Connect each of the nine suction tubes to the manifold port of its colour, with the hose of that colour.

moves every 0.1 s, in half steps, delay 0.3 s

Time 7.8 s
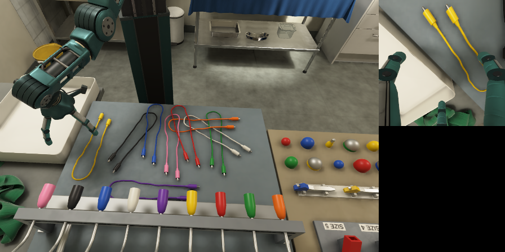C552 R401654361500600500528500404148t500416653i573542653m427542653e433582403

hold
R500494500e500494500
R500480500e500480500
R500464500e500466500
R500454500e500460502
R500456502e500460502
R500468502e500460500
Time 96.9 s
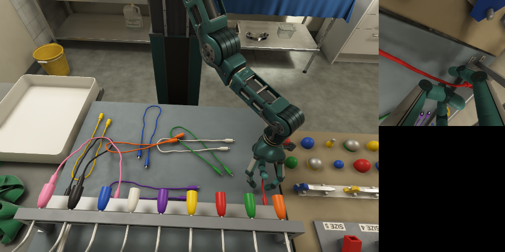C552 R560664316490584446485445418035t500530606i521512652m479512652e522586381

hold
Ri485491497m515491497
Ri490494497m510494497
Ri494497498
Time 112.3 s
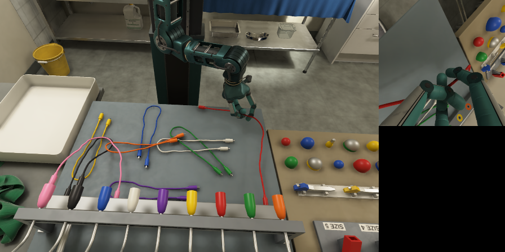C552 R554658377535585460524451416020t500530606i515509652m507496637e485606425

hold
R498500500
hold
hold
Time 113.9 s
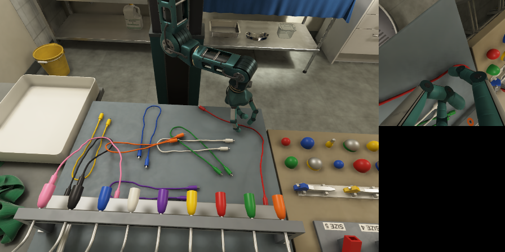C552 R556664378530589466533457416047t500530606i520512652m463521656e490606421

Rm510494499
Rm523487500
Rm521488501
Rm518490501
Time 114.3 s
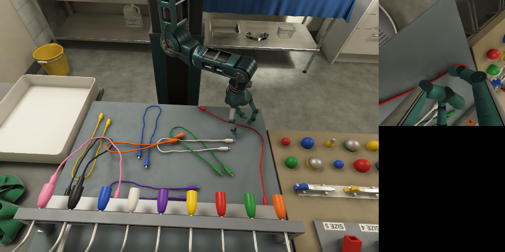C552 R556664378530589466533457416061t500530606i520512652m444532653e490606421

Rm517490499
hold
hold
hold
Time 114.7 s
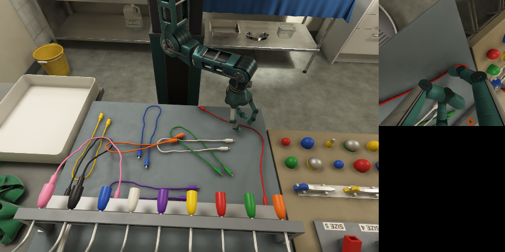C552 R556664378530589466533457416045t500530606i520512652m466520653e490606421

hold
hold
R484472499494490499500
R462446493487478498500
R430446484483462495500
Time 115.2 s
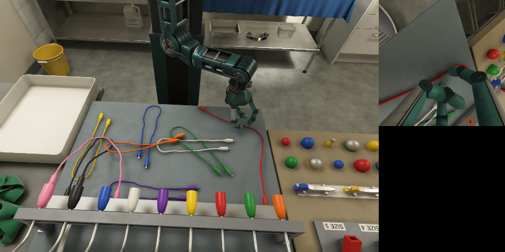C552 R556664378530589466533457416035t500530606i520512652m479512652e490606421

R402458477479446494500
R391470471480442493500
R395482469485442497500
R398488466490442500500
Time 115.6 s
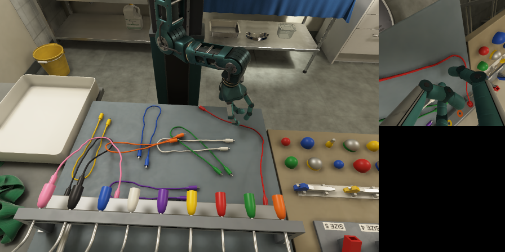C552 R548656377538586465545450426035t500529606i520512652m479512652e484605427

R399492462492444503500
R396492456495442505500
R390492453495438505500
R383494450495436507500
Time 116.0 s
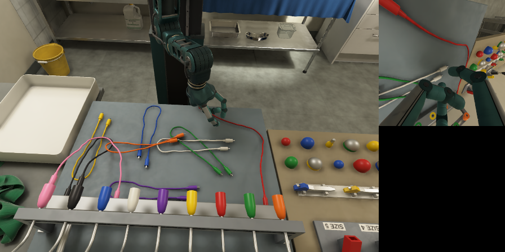C552 R525651371555580477569441458035t500530606i520512652m479512652e482604437

R381498449494434509500
R396512454494442509500
R427534467495458507500
R458540481497474505500
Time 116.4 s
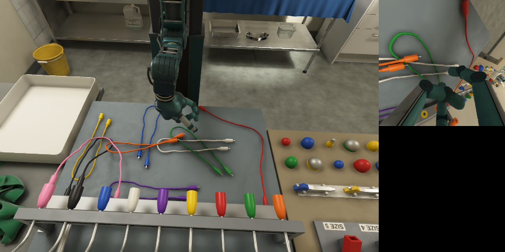C552 R502649362559581500581442496035t500530606i520512652m479512652e488606425

R482524491
hold
hold
R503510493502496491500
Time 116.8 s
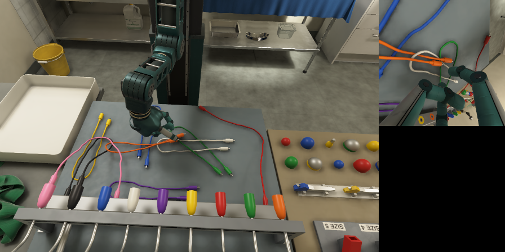C552 R485654355553583517580445524035t500530606i520512652m479512652e485605413

R505524485505494483500
R505538483507494480500
R504548487505494483500
R500540500
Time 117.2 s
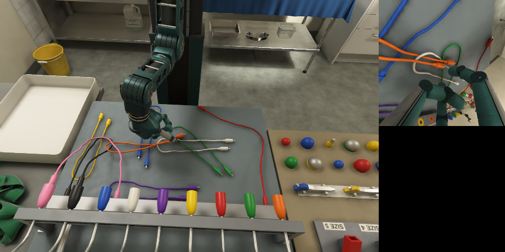C552 R485656354554582518578443526035t500530606i520512652m479512652e485605412

R494524513502500498500
R494514521
R494510521
R498506509
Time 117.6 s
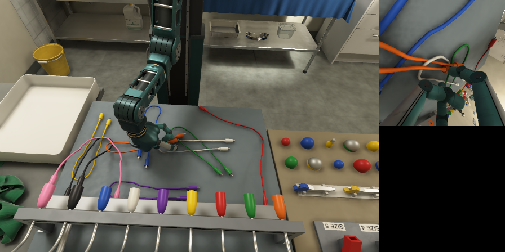C552 R486665352562574524570433527035t500529607i520512652m479512652e482604406

R500506498
hold
hold
hold
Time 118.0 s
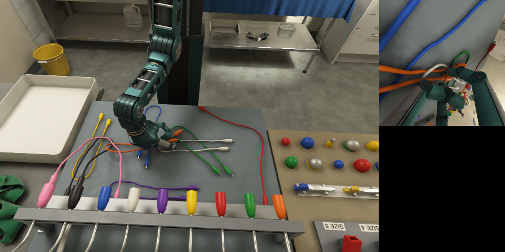C552 R485666355563574524569433526034t500530606i519511651m479512652e482604408

hold
Ri485491497m514492498
Ri479488490m521488490
Ri479488489m521488488
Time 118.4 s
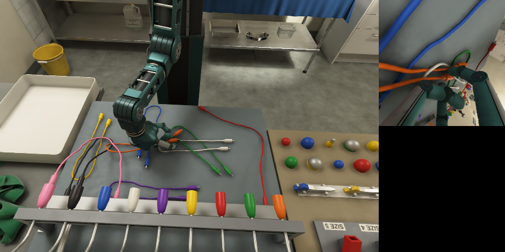C552 R485666355563574524569433526035t500529606i520512652m479512652e482604407

R501506496i478487486m521488484
Rm520488483
Ri478487486
Rm519489483
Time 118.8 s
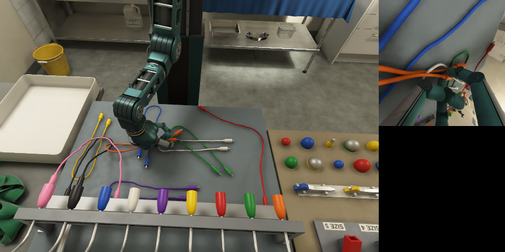C552 R485666356563574524569433526022t500530606i517510652m492504648e482604408

Rm519489482
Rm517490481
Rm513493487
hold
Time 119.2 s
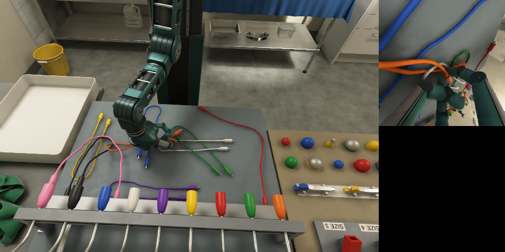C552 R485666355563574524569433526019t500530606i520511652m501500641e482604407

hold
hold
hold
hold
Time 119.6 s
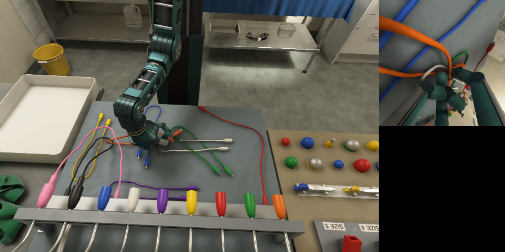C552 R485666356563574524569433526025t500530605i515509650m513493629e482604407

Ri498499497m494504510
Ri512507499m482511517
Ri511506497m480511517
Ri510506500m478513515
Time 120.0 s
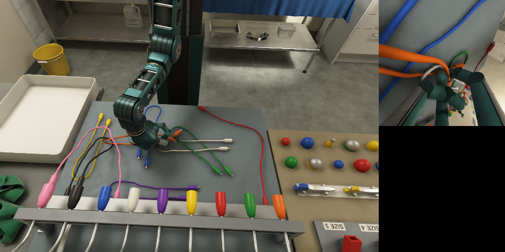C552 R485666356563574524569433526025t500530606i515508650m513492629e482604407

Ri502501502m479512510
Ri497498504
Rt500500499m492505502
hold
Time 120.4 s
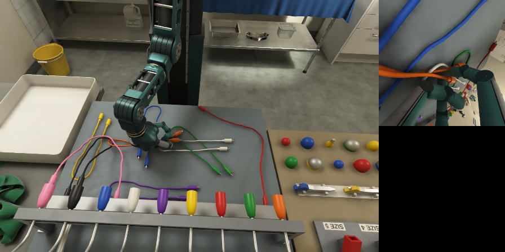C552 R485667355563574524570433526026t500529607i524514648m494503647e482604408

Ri498499501
Rt500500501i498499501
hold
hold
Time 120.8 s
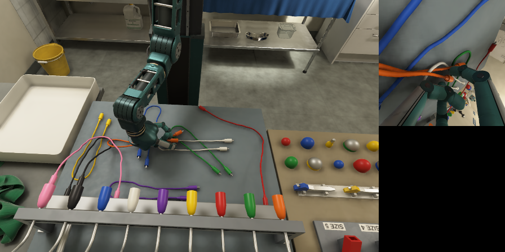C552 R484667355563574524570433526036t500530606i522513651m480511653e482604408

R505504503498510500500
R505504505498520500500
R505504507500528500500
R507504507500534500500
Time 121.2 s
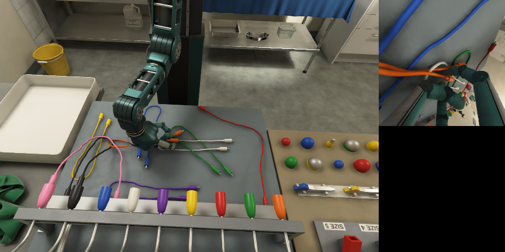C552 R484666355563574524570433526036t500530607i522513652m480512653e482604407

R507504507500532500500
R507504505498526500500
R507504503
R506504501500506500500
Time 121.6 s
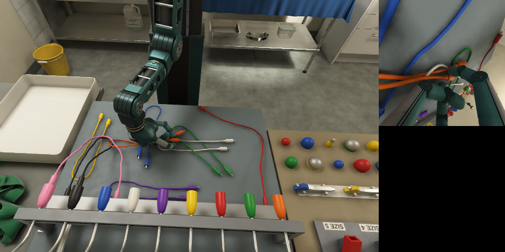C552 R485666356566574512573433512035t500530607i521512652m480512653e483605412

hold
hold
hold
Ri490494501m509495500
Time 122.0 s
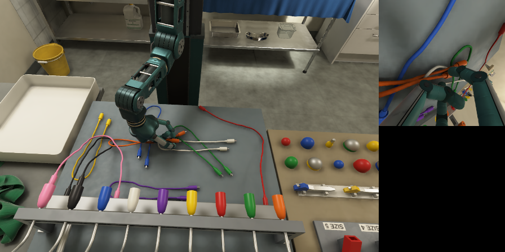C552 R485666356567574503574433504034t500529607i520512652m480512653e485605416

Ri480488490m522487488
Ri479488489m522487487
Ri478487486m519489486
Ri478488486m520488483
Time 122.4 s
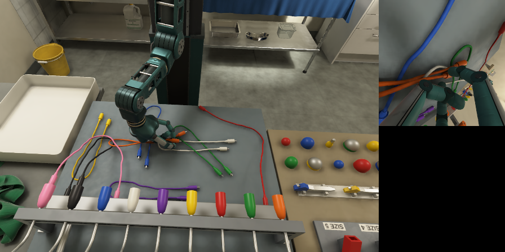C552 R485666356567574504574433504033t500530607i519511652m481511653e485605416

Ri479488485m519489483
Ri479488485m518489482
Ri480488484m515491484
Rt500500499i482490485m502499500
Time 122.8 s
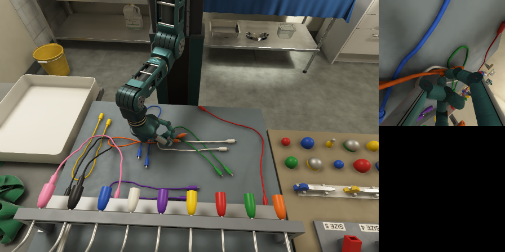C552 R486666356567574503574433504015t500530607i513507650m497502644e485605416

Ri487493491m498501506
Rt500500501i490494494m496502508
Ri491495493m496503507
Ri507504507m492505511
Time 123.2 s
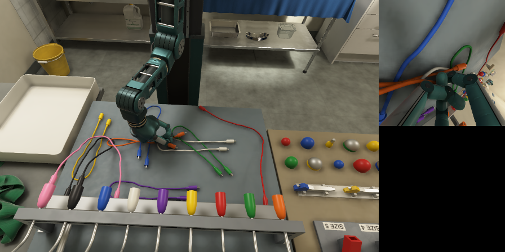C552 R486667356567574503574433503014t500530606i501501643m512493629e485605416

Ri519511508m480512517
hold
Rm480512513
Rm479512511
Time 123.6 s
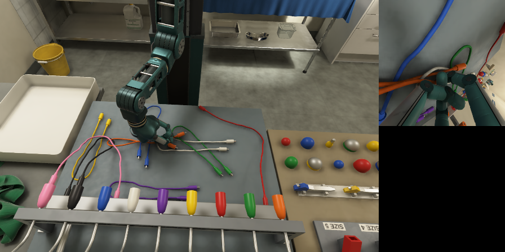C552 R486667356567574503574433504014t500530606i503501646m512493632e485605416

Rm480511507
Rt500500499m487507504
Rm490506501
hold
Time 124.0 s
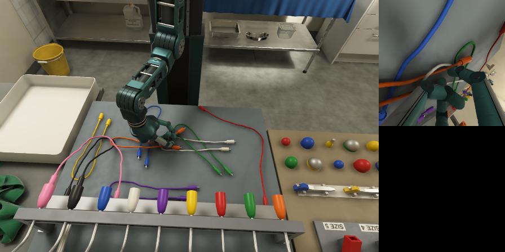C552 R486667356567575503574433504026t500530607i519511652m490506649e485605416

Rt500500501m497502499
Rm502499499
Rm504498500
Rm504497500
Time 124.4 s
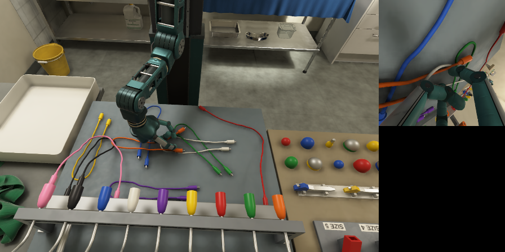C552 R486667356567574503574433504038t500530606i520512653m475514653e485605416

hold
Rm502499500
hold
hold
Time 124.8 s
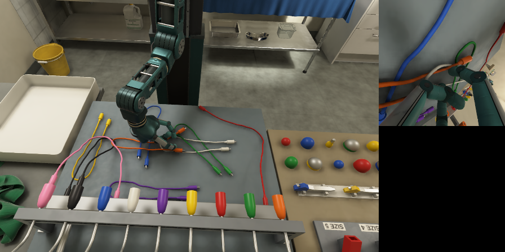C552 R486667356567574503574433504036t500530607i520512653m478513653e485605416

hold
R500496500
R500480500
R503460495500500502500
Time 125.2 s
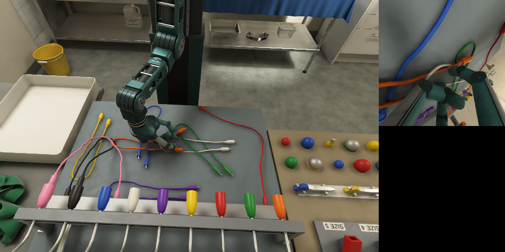C552 R486667356567574503574433504035t500530607i520512653m479512653e485605416

R510452478500500510500
R515454461499500518500
R517470460500500520500
R516488467499500516500
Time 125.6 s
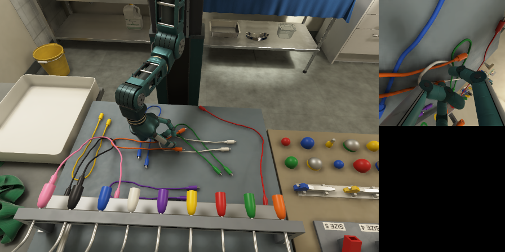C552 R486662356566575503575434503035t500530607i520512653m480512653e485605416

R509496480499500508500
hold
hold
hold
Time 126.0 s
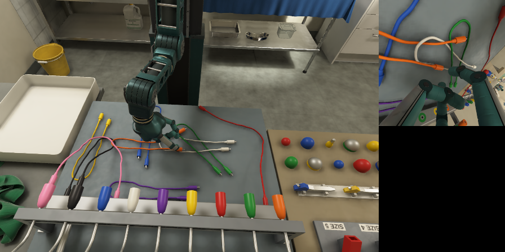C552 R489656348555583502583445504035t500530607i520512653m480512653e485605411

R502518502500504500500
R504536501500508500500
R504546501500508500500
R502544502
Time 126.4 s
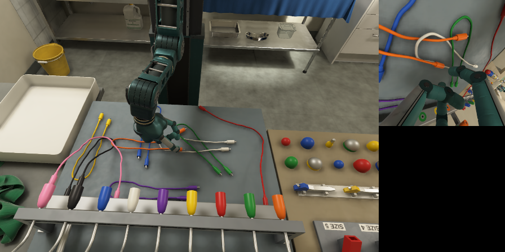C552 R489656347554584503584446504035t500530607i520512653m480512653e485605411

R500532502
R500518500
R500508498
hold
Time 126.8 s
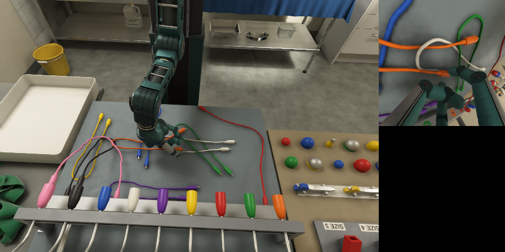C552 R490665347555584500584445500035t500530607i520512653m480512653e486605412

R500500500
hold
R498500502500502500500
R494498503500504500500
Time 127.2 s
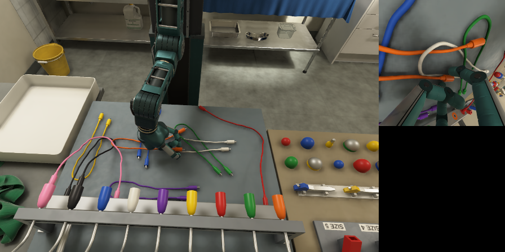C552 R490667347554584500584446500035t500530607i520512653m480512653e486605412

R493496505500504500500
hold
R498498500
hold
hold
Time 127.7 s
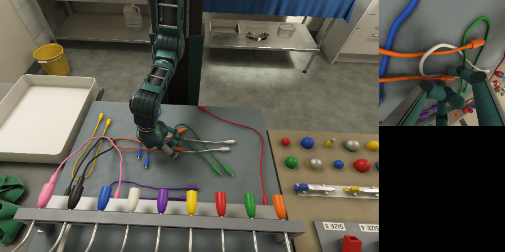C552 R489667348554584499584446498035t500530607i520512653m480512653e486605413

Ri492495500m508495500
Ri479488490m521488490
Ri478487487m522487487
Ri478488485m522488485
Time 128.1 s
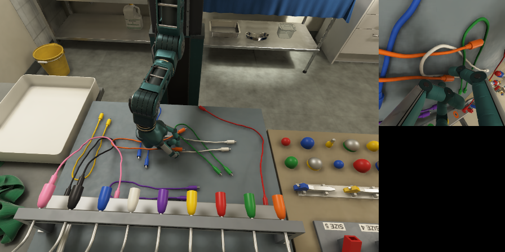C552 R489666348554584499584446498035t500530607i520512653m480512653e485605413

Ri479488485m521488485
Ri479488485m521488485
hold
hold
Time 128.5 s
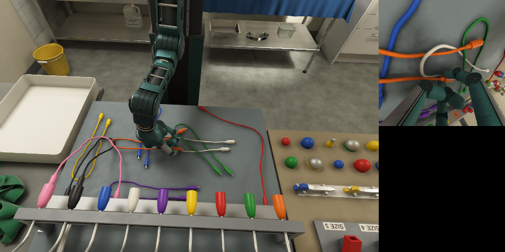C552 R489666348554584499584446498022t500530607i512507650m488507650e485605413

Rt500500499
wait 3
R501474504497504494500
R503444508495510487500
R504414511489516474500
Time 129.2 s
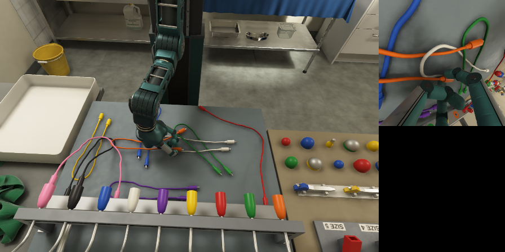C552 R489666348554584499584446498022t500530606i512507650m488507650e485605413

R507392517483522461500
R510382521479524451500
R514382522474522448500
R518384519470520449500
